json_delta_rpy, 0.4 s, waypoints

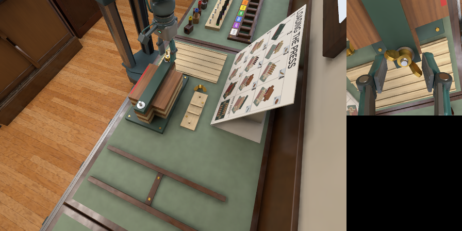R 652 -302 149, 0 0 -100, -100 -3 0, 46. Base. Camera 1015 -627 580, -34 30 -89, 73 69 -4

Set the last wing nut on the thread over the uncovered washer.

{"arm": {"position": {"x": 1.0, "y": 0.6, "z": 9.6}, "rotation": {"roll": 0.3, "pitch": 0.1, "yaw": 0.3}}}
